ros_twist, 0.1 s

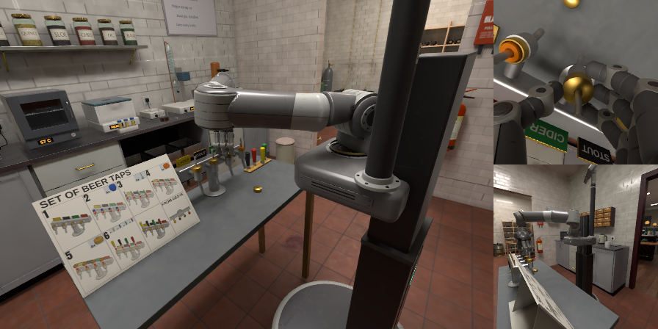R 583 49 1017, 1 0 -100, -55 83 -1, 34, tips 0 -27 176, 30 20 177, 0 31 179, -30 19 177. Base. Camera -190 668 1392, 66 -62 -42, -70 -71 -6

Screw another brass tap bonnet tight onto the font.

twist: {linear: {x: -0.005, y: 0.005, z: -0.003}, angular: {x: 0.02, y: 0.03, z: 0.18}}
gripper: {position: 0.020}
thumb: {thumb_x: 0.000, thumb_y: -0.050, thumb_z: 0.015}
index: {index_x: 0.000, index_y: 0.000, index_z: 0.000}
middle: {middle_x: 0.000, middle_y: 0.065, middle_z: 0.015}
ring: {ring_x: 0.000, ring_y: 0.000, ring_z: 0.000}
cmd_vel: {linear: {x: 0.000, y: 0.000}, angular: {z: 0.00}}
